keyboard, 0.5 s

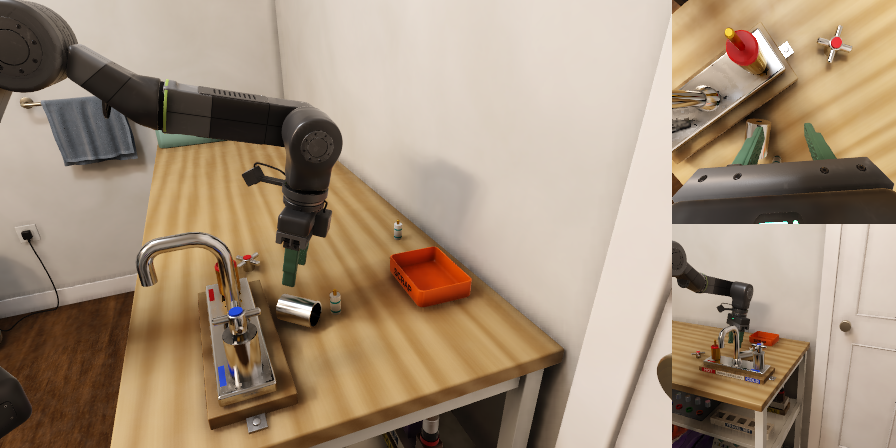R -86 373 606, -20 98 4, 19 0 98, 57. Camera 1262, -2 44 90, 100 5 0

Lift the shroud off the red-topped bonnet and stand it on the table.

> d3 r4 s12 k2 q48 j6
